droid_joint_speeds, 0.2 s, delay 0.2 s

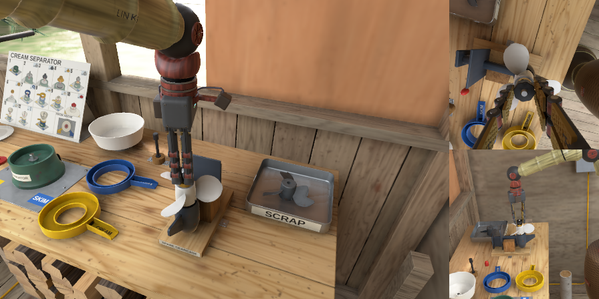R joints 22 3 21 85 0 71 -111, 541 -204 213, 0 1 -100, -100 2 0, 35. Torso joints 109. Camera 71 -291 579, 83 0 -55, 2 -100 3

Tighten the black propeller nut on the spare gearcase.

[0.00, 0.00, 0.00, 0.00, 0.01, -0.01, 2.09, 0.80, 0.000]
